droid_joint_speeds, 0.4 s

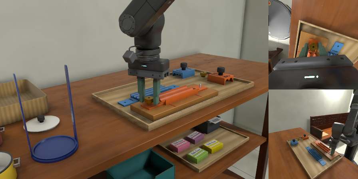R joints -27 45 88 0 47 89, 534 165 57, 0 0 -100, 88 47 0, 35. Torso joints 444. Camera -15 535 322, 81 -47 -33, -52 -86 -4

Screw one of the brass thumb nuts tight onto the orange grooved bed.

[0.01, 0.00, -0.01, 0.01, 0.00, -2.11, 0.68, 0.000]
